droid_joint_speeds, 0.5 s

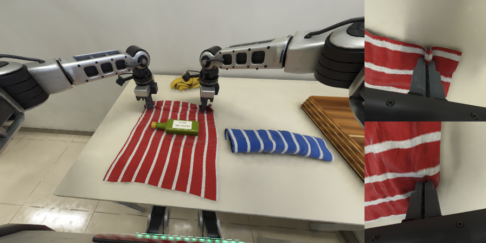R joints 100 12 -117 67 -71 72 -39, 534 -71 15, 0 0 -100, 100 -3 0, 2. L joints 85 31 -91 76 -93 86 -46, 530 171 14, 0 0 -100, 100 -3 0, 2. Torso joints 314. Base. Head 3 49. Camera 118 4 384, 66 3 -75, 5 -100 0

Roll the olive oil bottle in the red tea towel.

[0.18, 0.11, 0.05, 0.29, 0.03, 0.08, 0.13, 1.00, 0.11, 0.09, 0.05, 0.20, 0.08, 0.14, 0.10, 1.00, 0.001, 0.000, 0.000, 0.000, 0.00, 0.00]
